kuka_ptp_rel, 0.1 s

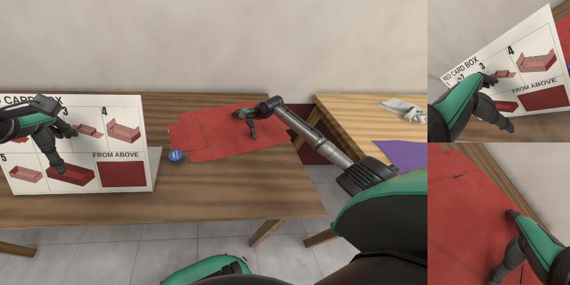R joints 34 46 -26 81 44 -56 8, 592 -366 794, 0 -3 -100, 100 7 0, 96, tips 11 -37 105, 26 139 101, 4 149 105, -17 141 102, -31 125 83. L joints 34 38 -16 127 34 -102 34, 477 214 989, 0 0 -100, -100 0 0, 96, tips 15 12 123, 21 -106 124, 4 -106 125, -13 -107 122, -28 -104 102. Torso joints 255. Base. Head -20 42. Camera 125 -28 1306, 62 -25 -74, -34 -94 4

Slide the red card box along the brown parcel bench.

R: PTP_REL {A1 0.02, A2 0.00, A3 -0.01, A4 0.05, A5 -0.02, A6 -0.05, A7 0.05}
R: SET_middle({middle_x 0.0, middle_y 1.4, middle_z -0.3})
